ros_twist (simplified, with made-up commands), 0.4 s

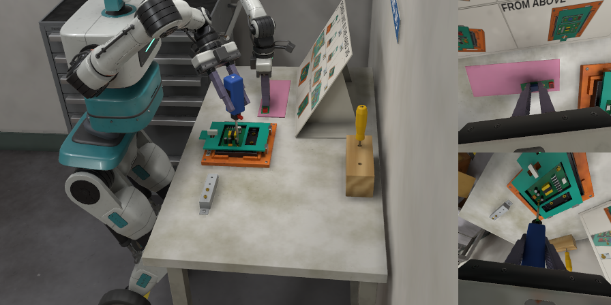R 426 -142 179, 46 -45 -76, 70 71 0, 42. L 465 149 24, 0 0 -100, 7 -100 0, 19. Base. Camera 699 -1531 1000, -18 80 -57, 98 17 -7

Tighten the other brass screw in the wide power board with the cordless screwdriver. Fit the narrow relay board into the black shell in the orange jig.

right_twist: {linear: {x: 0.001, y: 0.000, z: -0.028}, angular: {x: 0.00, y: 0.00, z: 0.00}}
right_gripper: {position: 0.032}
left_twist: {linear: {x: 0.000, y: 0.000, z: 0.000}, angular: {x: 0.00, y: 0.00, z: 0.00}}
left_gripper: {position: 0.015}
cmd_vel: {linear: {x: 0.000, y: 0.000}, angular: {z: 0.000}}
